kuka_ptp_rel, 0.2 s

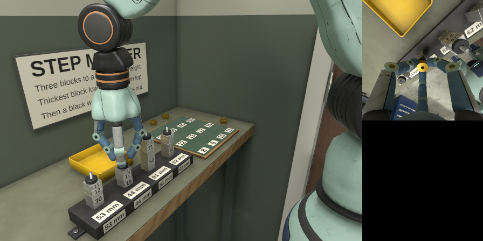R joints -26 15 113 -5 45 -169, 377 185 89, 0 0 -100, -95 -30 0, 21, tips 0 -18 147, 16 9 146, -17 10 146. Torso joints 271. Base. Camera 12 482 354, 54 -75 -38, -82 -58 -1

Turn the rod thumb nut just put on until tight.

PTP_REL {A1 0.10, A2 -0.03, A3 -0.05, A4 0.12, A5 0.05, A6 17.40}
GRIP(5.0)
SET_thumb({thumb_x 0.0, thumb_y 4.9, thumb_z -2.4})
SET_index({index_x -5.1, index_y -2.8, index_z -2.5})
SET_middle({middle_x 4.4, middle_y -2.4, middle_z -1.8})
